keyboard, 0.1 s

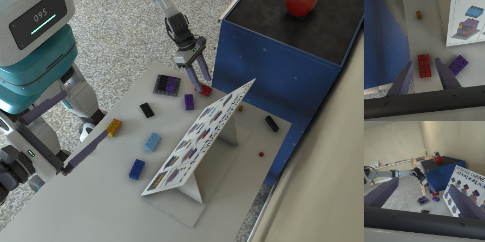R -215 697 498, 59 7 80, 73 37 -57, 128. L 119 1015 892, 41 88 -26, -53 0 -85, 56. Base. Camera 1824, 3 82 57, 100 -4 0

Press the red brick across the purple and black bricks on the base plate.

L> d1 f8
